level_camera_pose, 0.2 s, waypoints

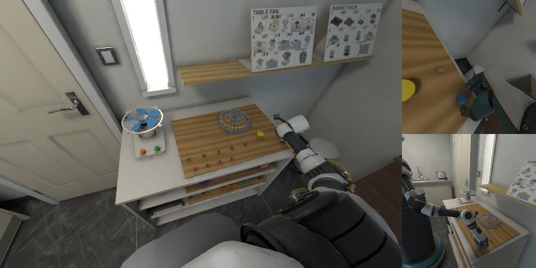R 508 656 560, 0 100 0, 69 0 72, 42, tips 15 18 124, 23 75 125, 6 76 125, -10 40 66, -22 39 60. Base. Head -26 47. Camera 705, 0 74 67, 100 0 0
R627664390500600500569500572042t500500500i500500500m500500500r500500500l500500500 B500500500 E500500

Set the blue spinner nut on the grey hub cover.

R627669390500600500569500572042
